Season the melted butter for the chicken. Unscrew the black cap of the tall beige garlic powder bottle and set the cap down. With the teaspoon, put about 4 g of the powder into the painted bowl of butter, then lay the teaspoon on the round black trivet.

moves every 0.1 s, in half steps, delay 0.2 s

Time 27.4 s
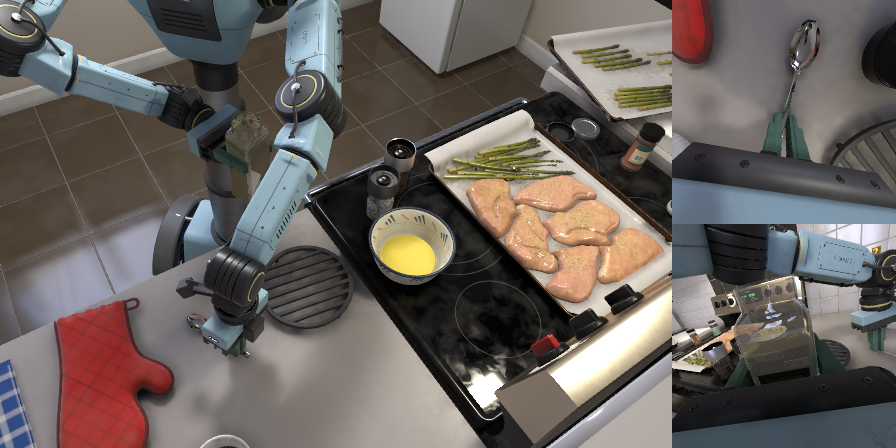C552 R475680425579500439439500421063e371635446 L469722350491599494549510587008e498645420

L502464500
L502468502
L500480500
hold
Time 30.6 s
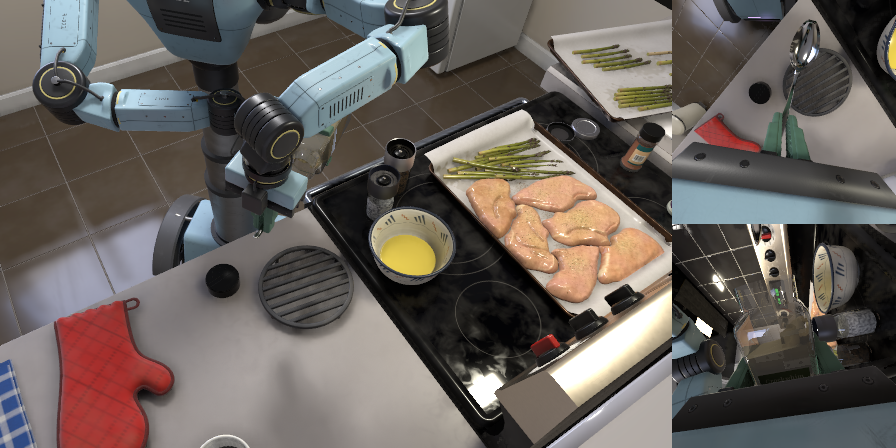C552 R507675429592500461498600497063e382669453 L480674382489599503591511461008e538616434

hold
hold
hold
L505500515e512492511
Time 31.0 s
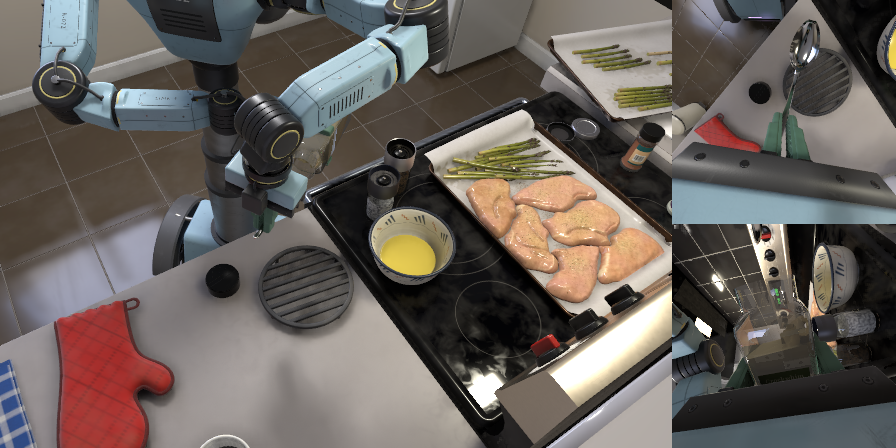C552 R507675429592500461498600497063e382669453 L480674382489599503591511461008e538616434

L512500531498500502500
R500498502 L518500542
L521502547498500502500
L519502547
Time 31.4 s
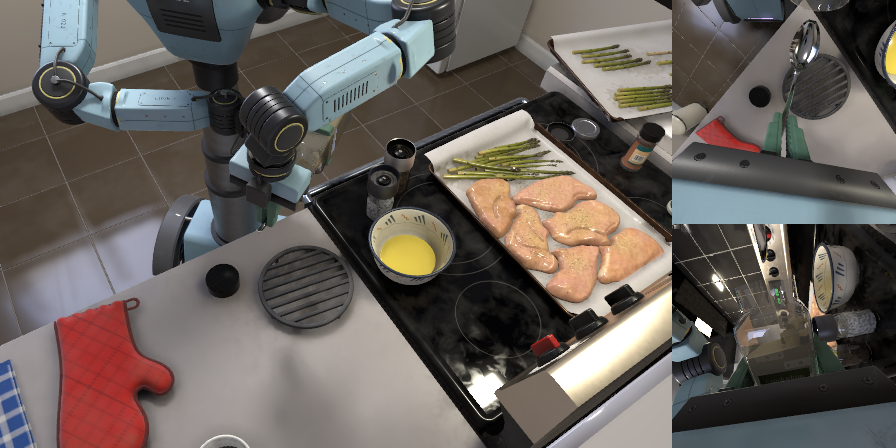C552 R507675429592500461498600497063e382669453 L482674387489599501591511461008e543615438

L518502544498500500500
L516502540
L514502533
L509502518
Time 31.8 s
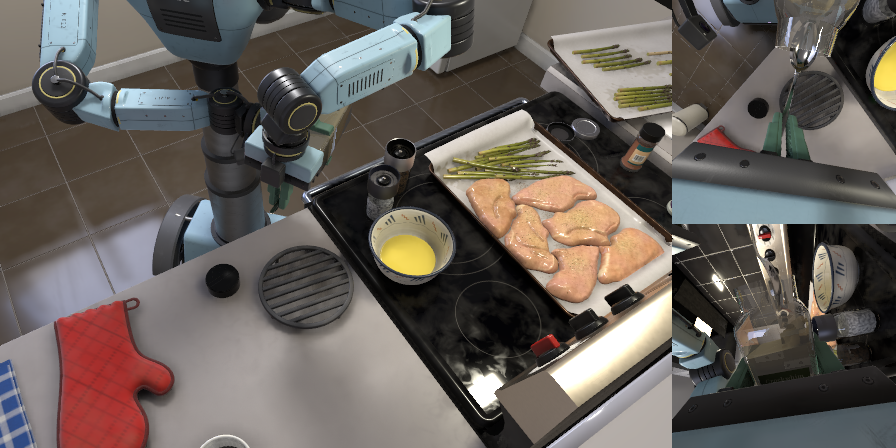C552 R507675429592500461498600497063e382669453 L486675397489599499591510461008e550617444

hold
hold
hold
hold
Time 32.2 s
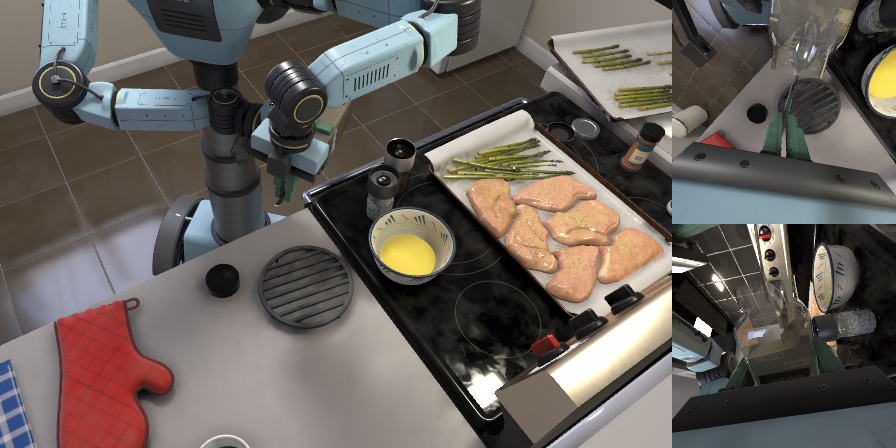C552 R507675429592500461498600497063e382669453 L487675399489599500591510461008e552617445

hold
hold
L500498508496502511500
L503496515489502522500
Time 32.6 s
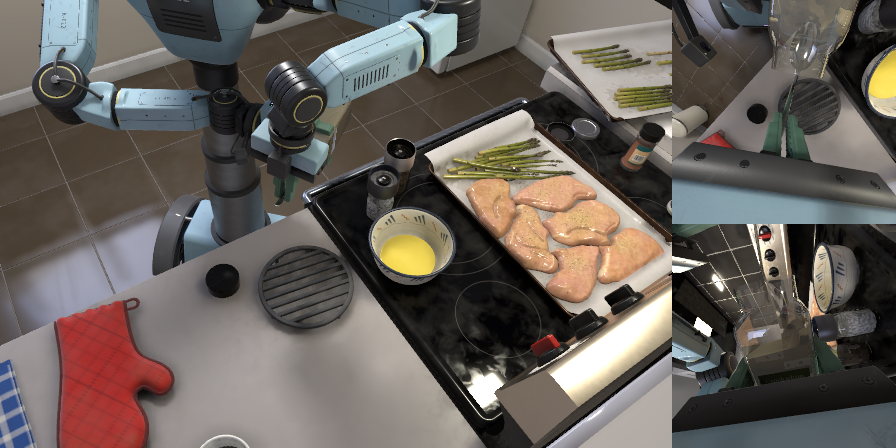C552 R507675429592500461498600497063e382669453 L487675399488599499591511460008e552617445

L507496518484502519500
L507498516483502513500
L504500513489500506500
L505502515
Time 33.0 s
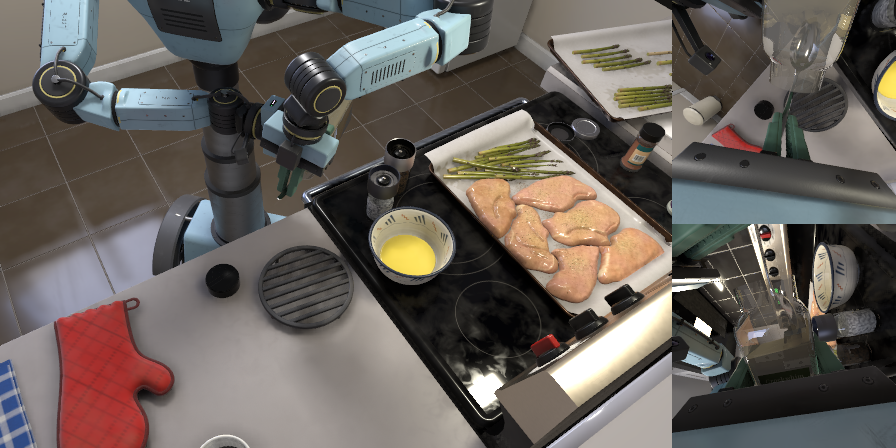C552 R507675429592500461498600497063e382669453 L489675403476596489589517458008e560622454

L508502520
L510502520
L508504520504500499500
L508508520509500496500
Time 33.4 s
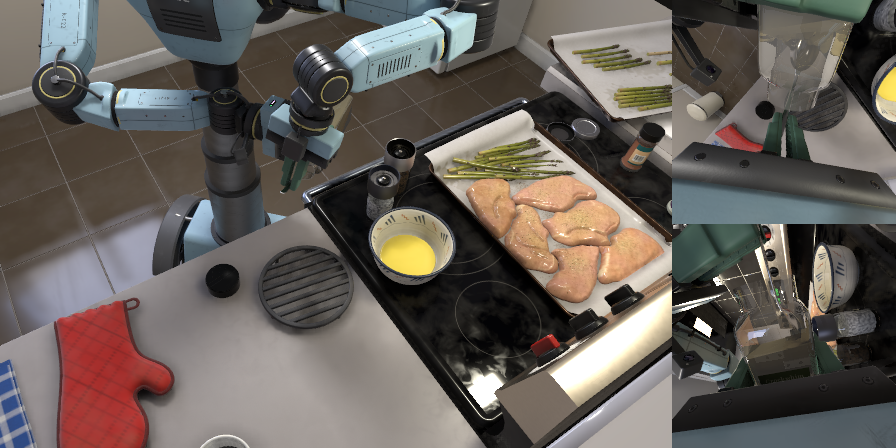C552 R507675429592500461498600497063e382669453 L490675406476596488589517458008e563624457

L507514516516500493500
L505520513522500490500e484486478
L504520509527500489500
L503518505525500489500
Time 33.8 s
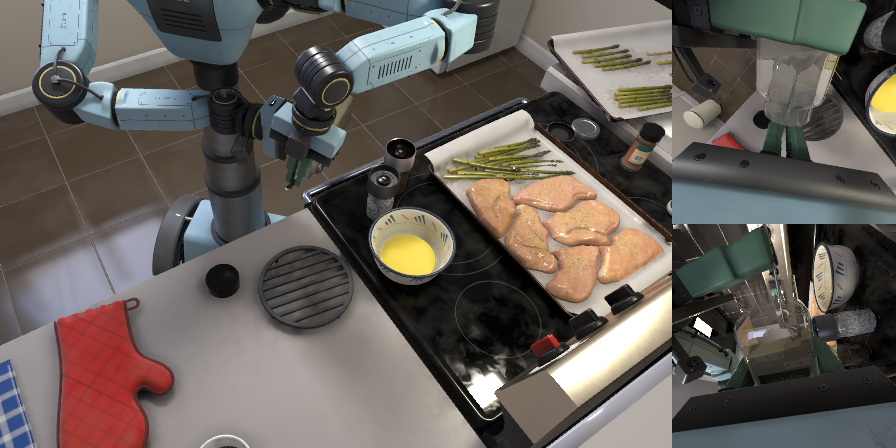C552 R507675429592500461498600497063e382669453 L492678410481598501590518460008e562623456

L502512502522500490500
L502502502518500491500
L500492500
L499486496502500498500
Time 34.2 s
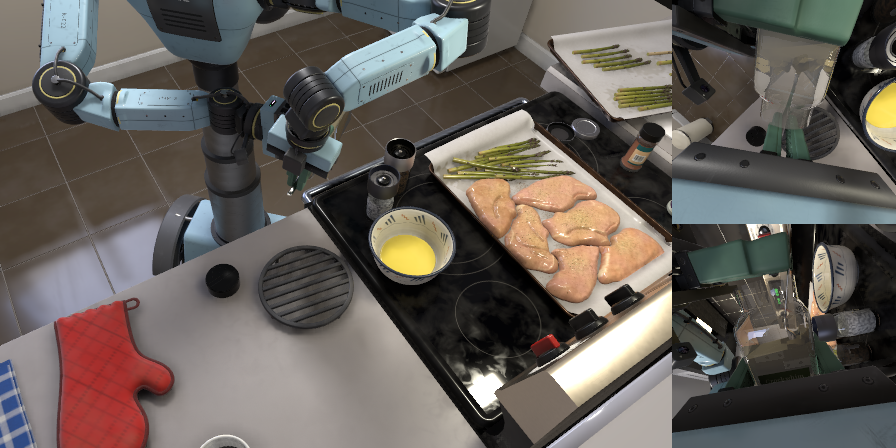C552 R507675429592500461498600497063e382669453 L492680410487598515591518463008e556621449

L496486491
L493490484
L489494475
L488494471498500502500
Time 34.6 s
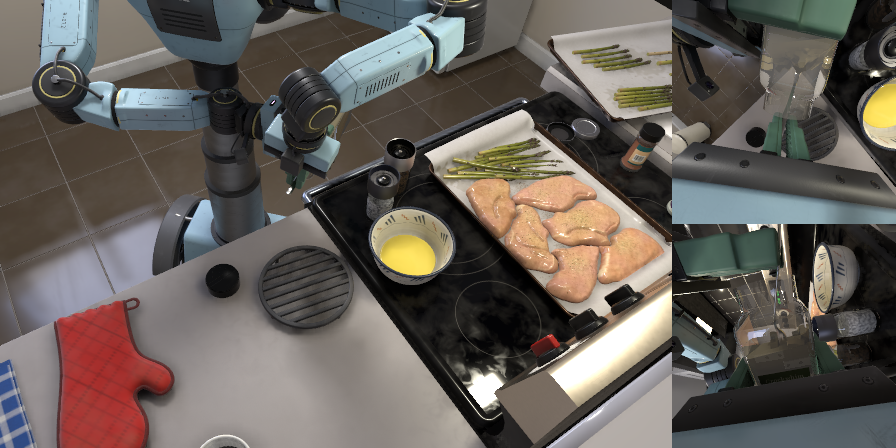C552 R507674429592500461498600497063e382669453 L491678409488598516591518463008e555620448

L487496473
L490498478
L495500487
hold
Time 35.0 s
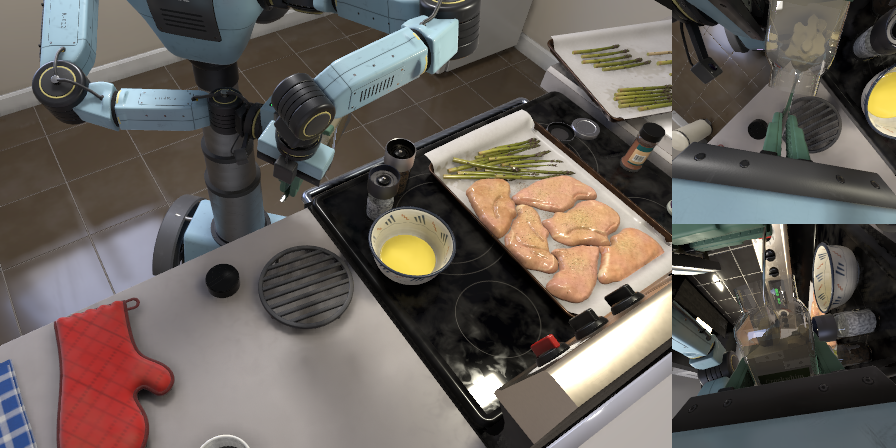C552 R507675429592500461498600497063e382669453 L489677402487598515591518463008e551619444

L500500500
hold
hold
hold
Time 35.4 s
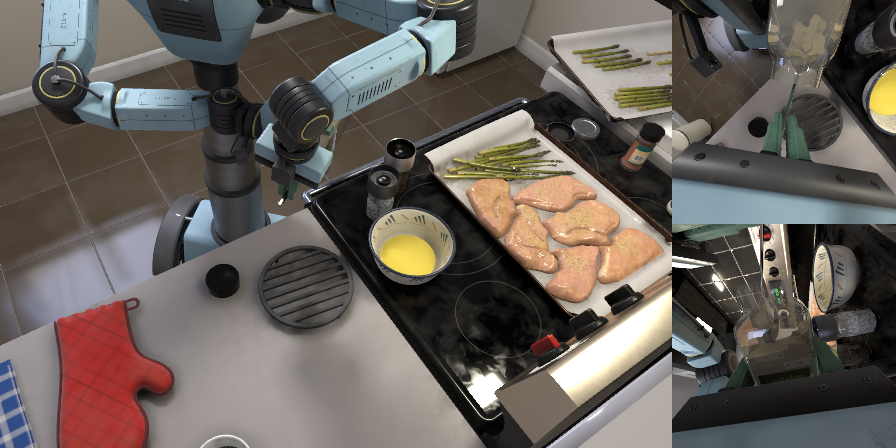C552 R507675429592500461498600497063e382669453 L489677402487598515591518463008e551619444

hold
hold
hold
hold
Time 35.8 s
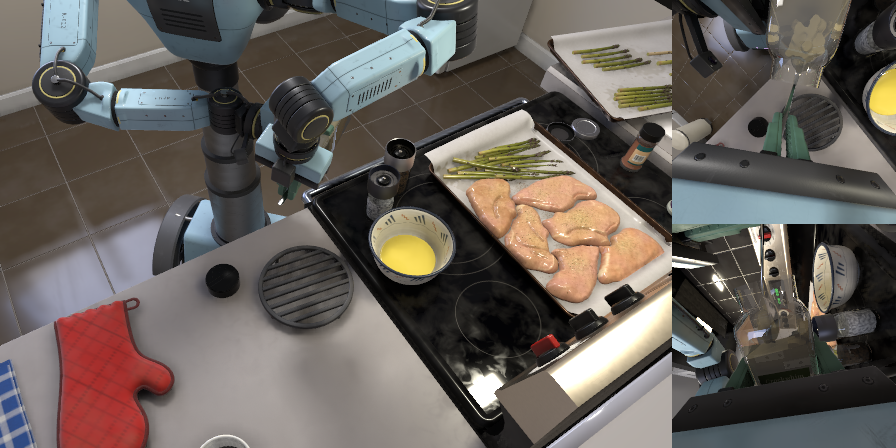C552 R507675429592500461498600497063e382669453 L489677402487598515591518463008e551619444

L501496506502500511500
L504490513504500521500
L506486511500500518500
L503482507496500509500
L498482502495500503500
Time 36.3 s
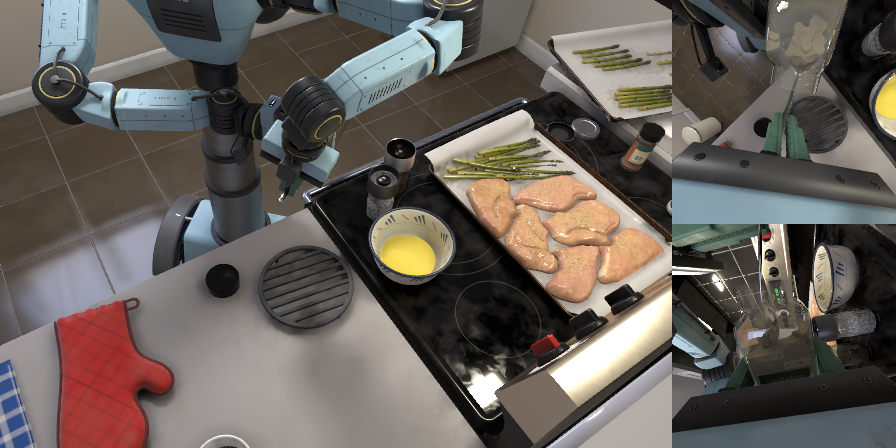C552 R507675429592500461498600497063e381669453 L490675404476596515588528463008e555621447

L496486497496500501500
L496490491
L495494485e489486492
L491498482
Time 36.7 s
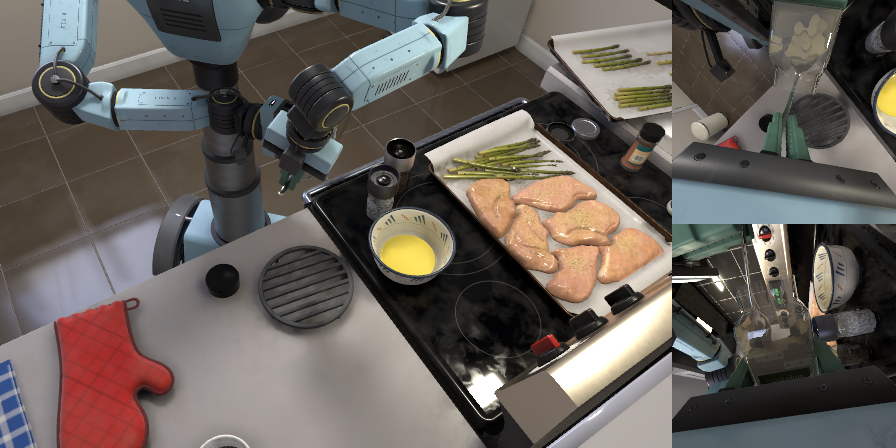C552 R507675429592500461498600497063e382669453 L489672403475596513588528462008e556620448

L490498480
L491500482
L493500482
L493502482
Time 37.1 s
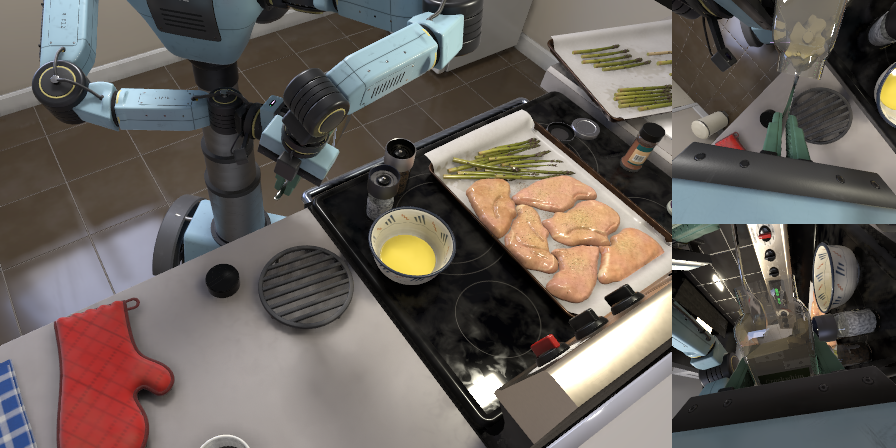C552 R507675429592500461498600497063e382669453 L487672399475596513588528462008e552618446

L495508487502500498500
L496516491507500495500
L497522495511500494500
L498514498
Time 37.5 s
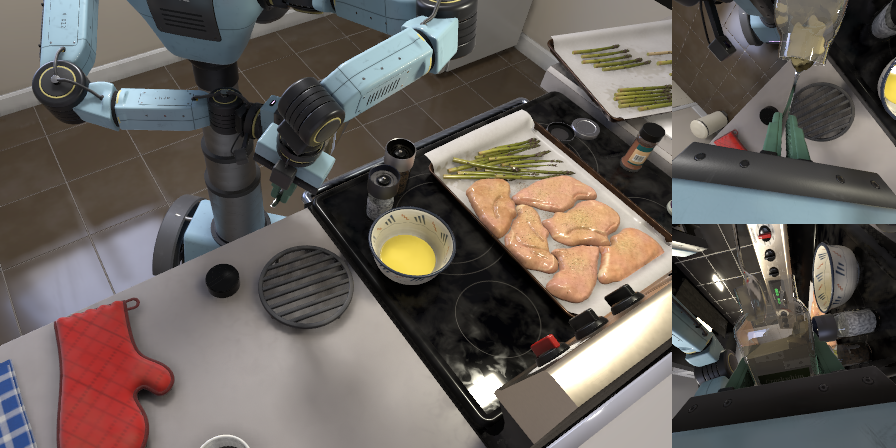C552 R507675429592500461498600497063e382669453 L486674396477596515589528463008e549618442

hold
hold
hold
hold
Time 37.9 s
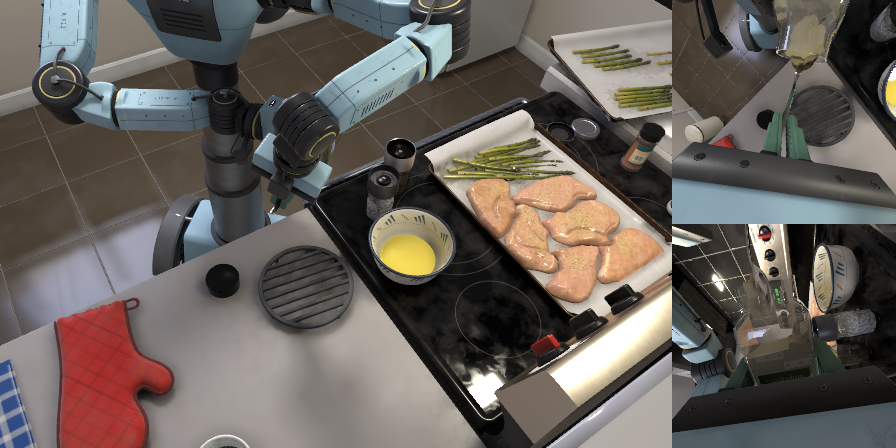C552 R507675429592500461498600497063e382669453 L486675396478596519589528463008e548619441

hold
L495500487
L488500471
L482502460
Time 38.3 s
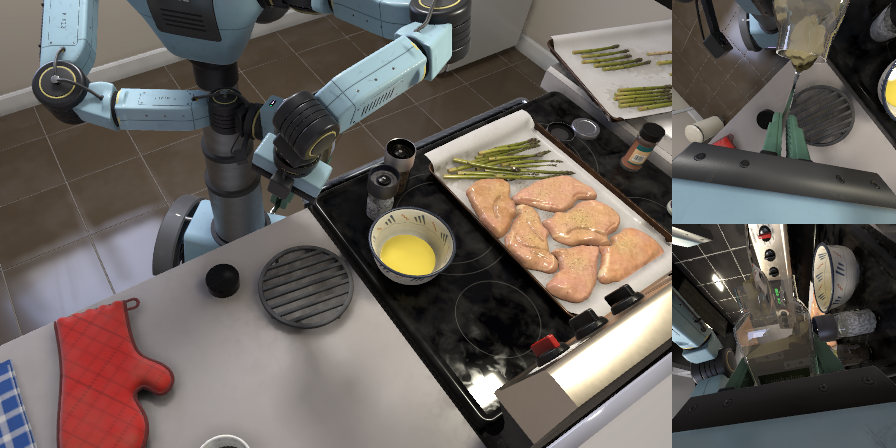C552 R507675430592500461498600497063e382669453 L486675395478596518589528464008e547618440

L482502456
L499504457
R500498502498500500500 L519508459
R500498508487500504500e499484494 L540516461
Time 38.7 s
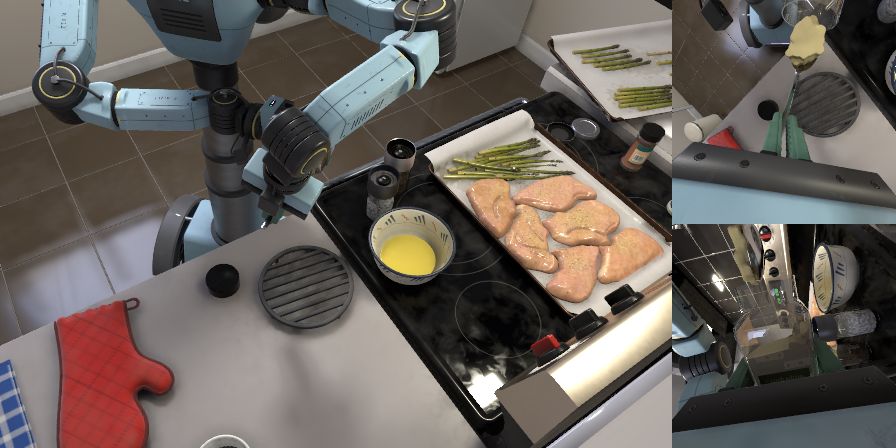C552 R507674429592500461498600497063e382669453 L484676385478596519589528463008e540619435

R499496516475500511500e500472488 L556518466
R497494524466500516500e501466486 L563520470
R497494526462500517500e501464486 L564520474
R499494526460498516500e505462487 L566518479
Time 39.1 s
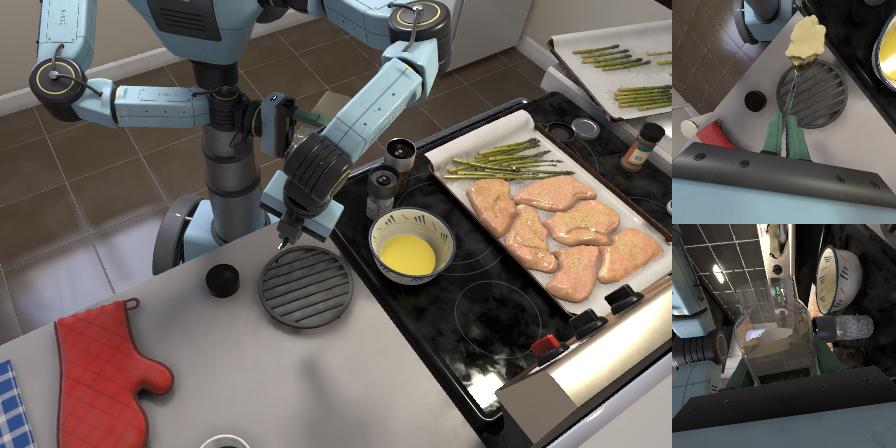C552 R507674433592500461490597476063e381664451 L495680378477596519589528464008e540621434

R499494526460500516500e509458487 L569520483
R499494526460500516500 L568520487
R497494526462500517500 L569520492
R497494524466500516500 L570520496500500498500
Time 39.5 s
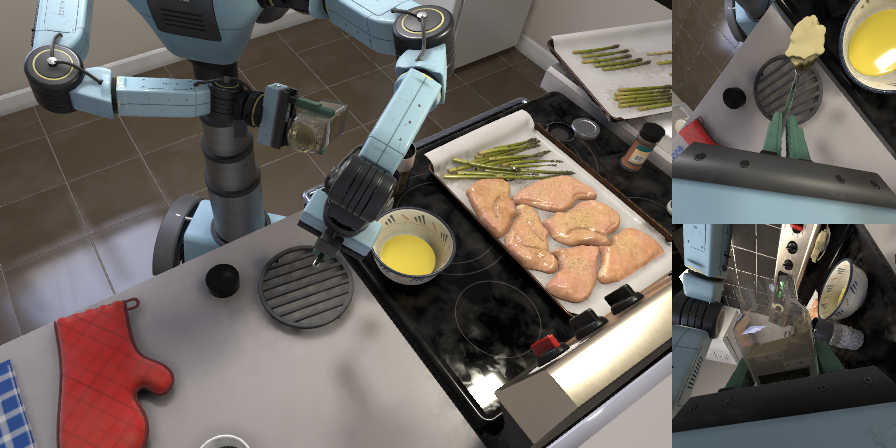C552 R506673439592500461478583448063e383656449 L510684375477596519589528464008e543624435

R498494520473500513500 L569520500
R498498510484500507500 L568520506
R500498502 L567520510
L565518513
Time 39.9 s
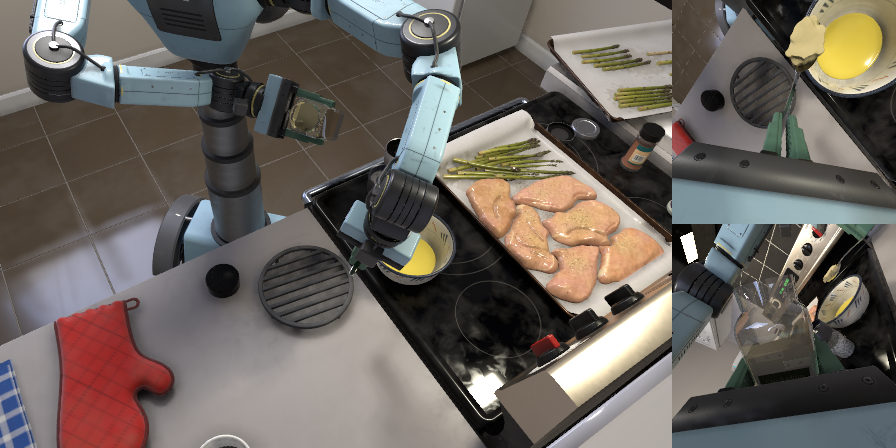C552 R506672442592500461472571435063e385649447 L525689375478596519589528464008e546627438

L560516514
L548512514
L531508510
R500500500500500500500 L515504505
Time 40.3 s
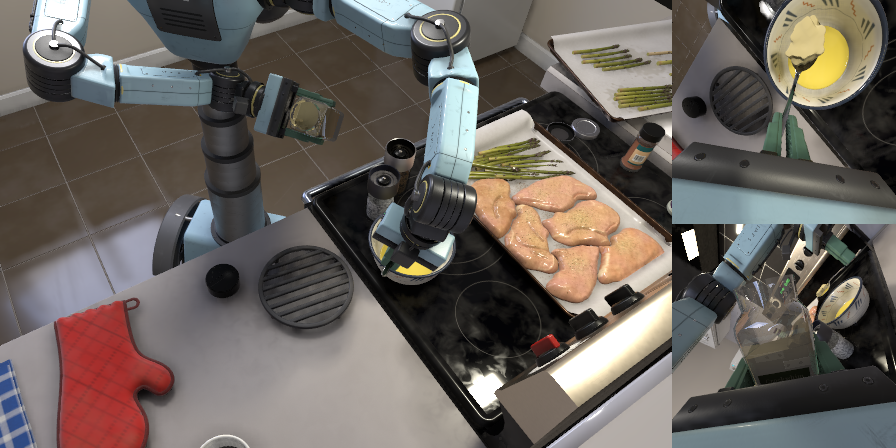C552 R506672442592500461472571435063e385649447 L536692378478596518589528464008e551629442

hold
hold
hold
R500498502 L498490500484500507500
L498480500466500516500
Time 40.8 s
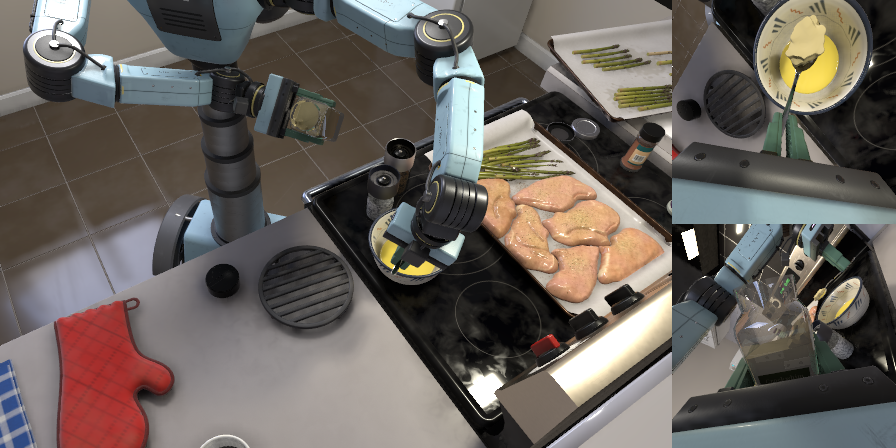C552 R506672442592500461472571435063e385649447 L538693379478596518589528464008e552630442

L501470504451500523500
L499466504444500525500
L501466506442500527500
L502468511442502527500
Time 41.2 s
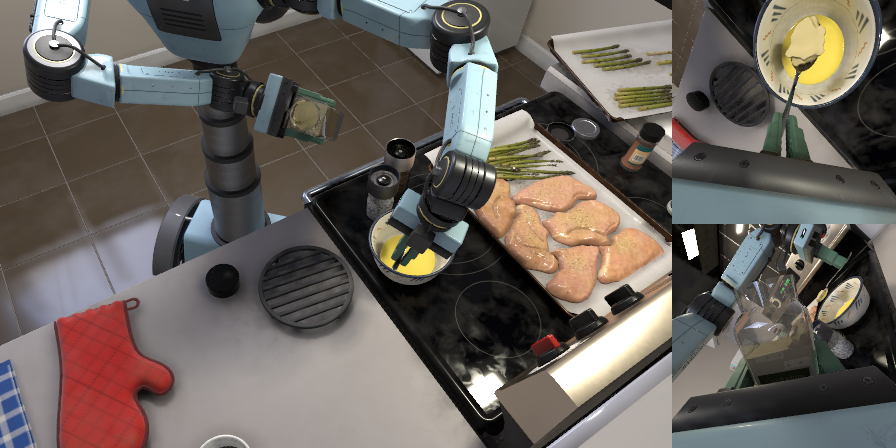C552 R506672442592500461472571435063e385649447 L538688379467594492586527456008e565631460

L506470520442502527500
L507474524442500527500e528536612
L509478526442500527500e519546606
L511482529442500527500
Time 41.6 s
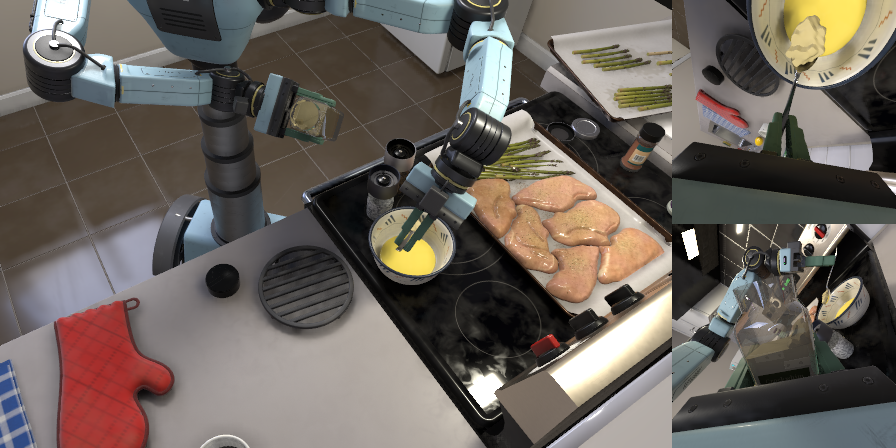C552 R506672442592500461472571435063e385649447 L539681382451575455581520445008e574638483

L516486532442500527500
L519492537442500525500
L517496538442500525500e467624571
L515500538444502525500
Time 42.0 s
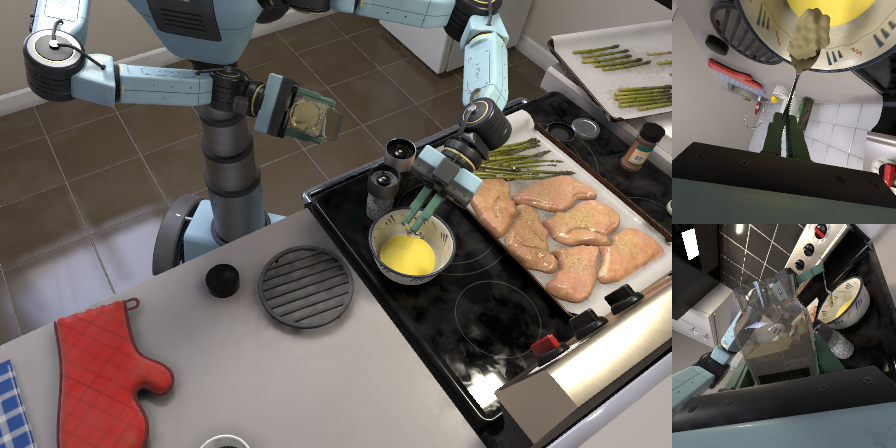C552 R506672442592500461472571435063e385649447 L542678388441538429579510439008e574652503

L512504531451502521500
L509504524460502516500
L503502515478502510500
hold
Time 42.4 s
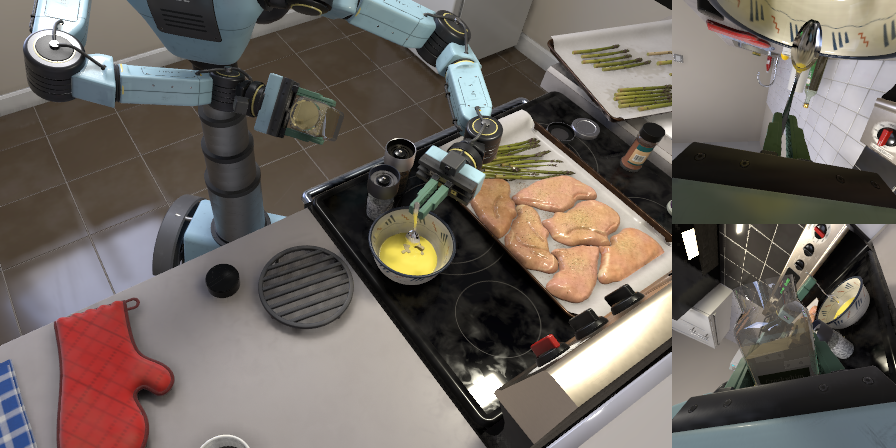C552 R506672442592500461472571435063e385649447 L545679396437495422578497437008e563678511

hold
hold
R493504493487500505500 L496496489516500493500
R489510485473500511500e501474496 L492492478531498486500
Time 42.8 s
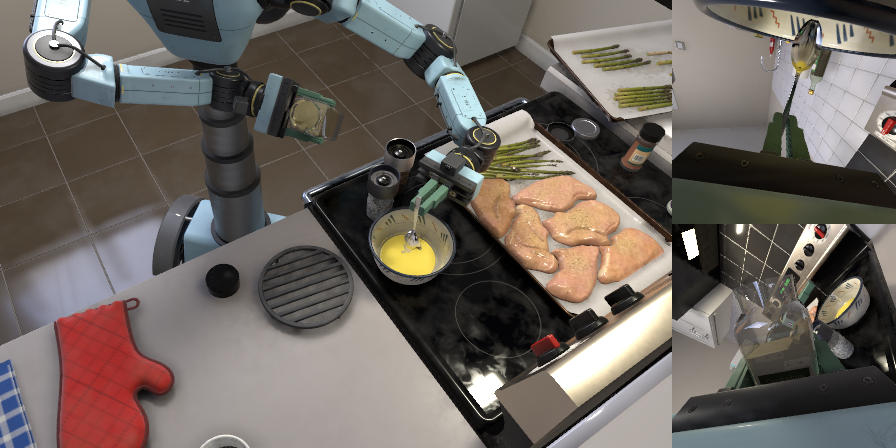C552 R506672442592500461472571435063e385649447 L545679397437492423578496437008e562680512

R484512478462500515500e499468496 L488486471543500480500
R482514478458500518500 L486486469551500478500
R482514478458500518500 L482484466554500476500
R482516478458500518500e488496498 L480486465554500476500e521396427
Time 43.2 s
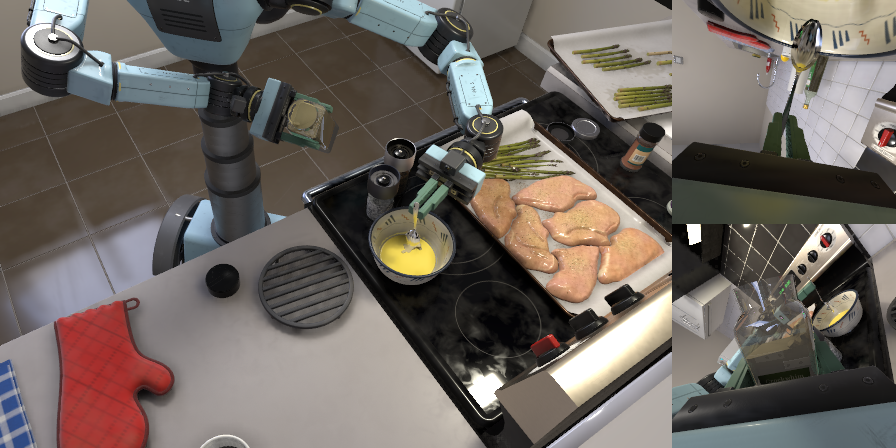C552 R503674439592500461467552421063e385644446 L544676392438518424578504437008e573657506

R482516478457500520500e488498500 L480484465554502476500e508428420
R482514478460500518500e486500499 L477480471552504474500
R484512480464500515500e488502500 L462476484544516472500
R487510485471500512500e490504500 L446474495535530470500
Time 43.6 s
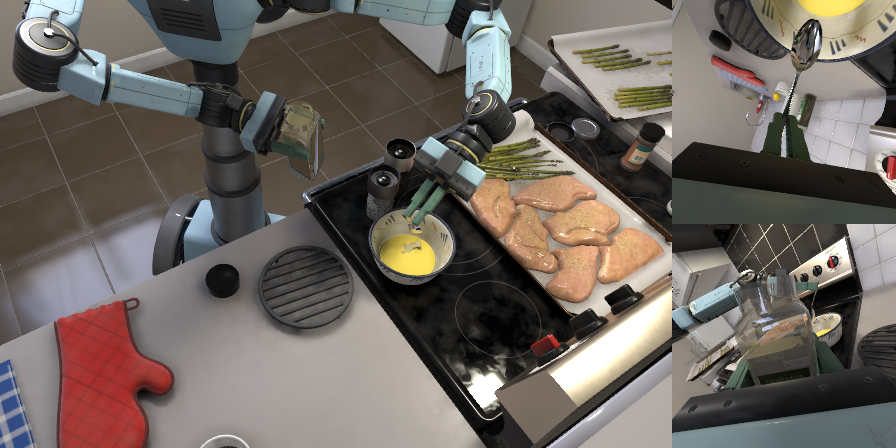C552 R500678434592500461462519410063e383643446 L540673385443556440578515440008e575639489

R493504493482500507500e498496500 L434480503524542470500
Re500500500 L431490507518548469500
L431504508515548468500
R500500500 L431518508513548468500
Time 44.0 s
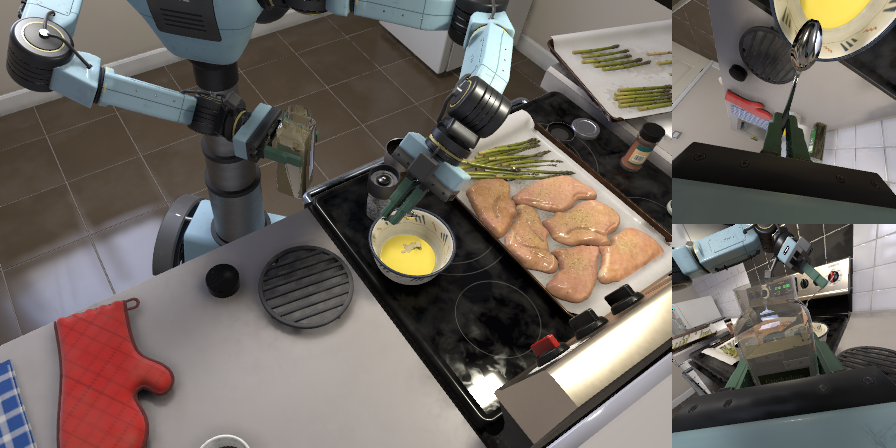C552 R497679431592500461461500408063e381643446 L528668384448580470565515425008e570633471

L431534508511548467500
L433548507507548467500
R500498500500500502500 L436562505503548466500
L436574503500548467500
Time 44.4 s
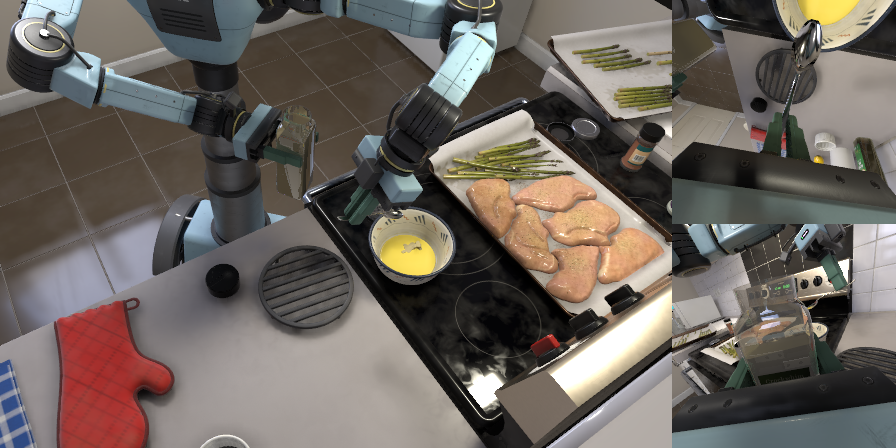C552 R497680431592500461461501408063e381643446 L513674385462592494537509408008e562629455

L438584502498544469500
R500500500 L443590499496542471500
L449594500493540474500e445510448
L453594499493536476500
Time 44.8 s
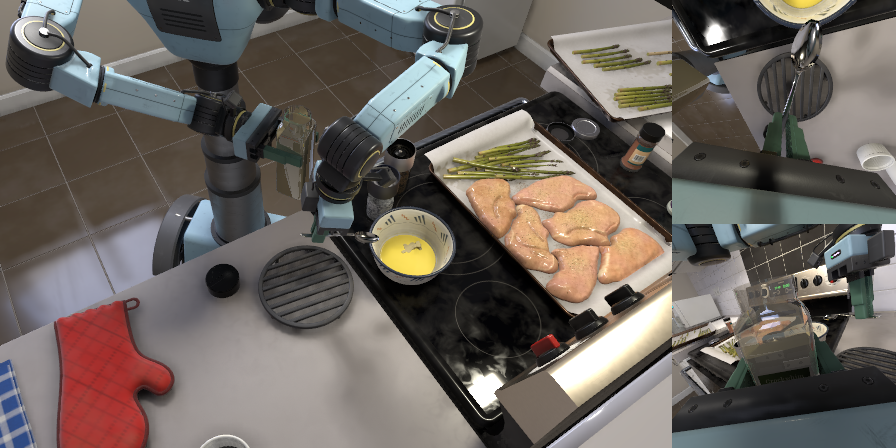C552 R497679431592500461461500408063e381643446 L498693386488599504502504400008e550630441

L462580498493528482500
L470564498495520487500
L484544499495512493500
L492532500496506497500
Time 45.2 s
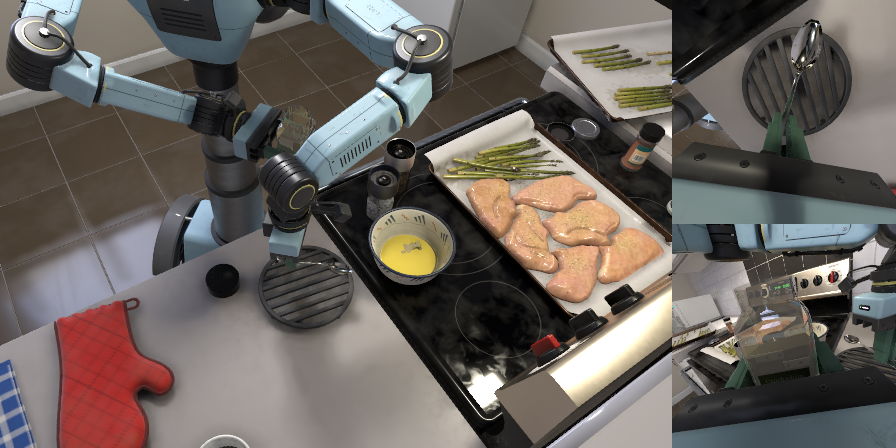C552 R497679431592500461461500408063e381643446 L490709385502600501482501402008e540634433

L498524502
L500520502
L500512500
hold
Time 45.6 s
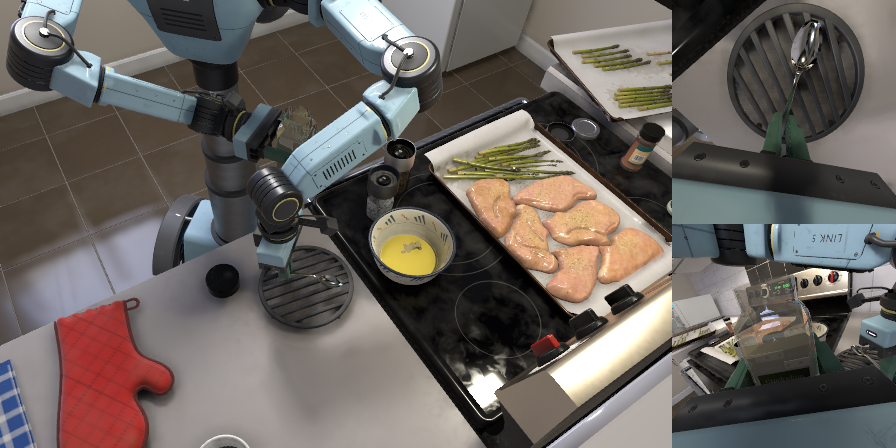C552 R498679431592500461461500408063e381643446 L488716385505600499478500403008e538636432

hold
L500502500
L500504500
hold
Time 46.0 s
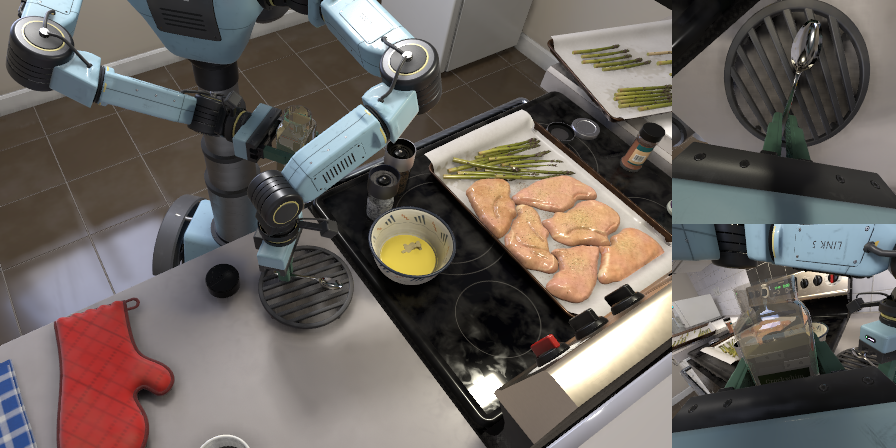C552 R498679431592500461461500408063e381643446 L488717385505600499478500403008e538637432

hold
L500502500500500500540
L500498500500500498540
L500496500500500498540
